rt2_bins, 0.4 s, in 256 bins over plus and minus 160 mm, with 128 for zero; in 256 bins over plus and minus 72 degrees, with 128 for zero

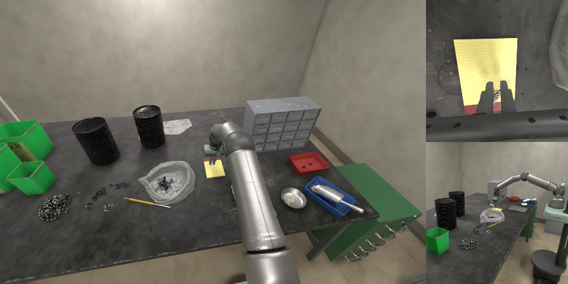R 723 20 45, 0 14 -99, -7 99 14, 11. Base. Camera 17 136 789, 76 -13 -64, -17 -99 0

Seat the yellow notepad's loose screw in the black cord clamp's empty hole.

0 114 121 127 122 127 197 234 128 128 128
